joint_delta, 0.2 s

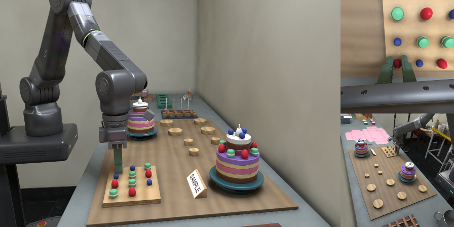R joints 48 49 75 0 57 128, 385 -467 36, 0 0 -100, 6 -100 0, 16. Torso joints 449. Base. Camera 423 -1140 357, 15 96 -25, 99 -16 0

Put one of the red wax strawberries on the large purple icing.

R494476500500525506494 B500500500
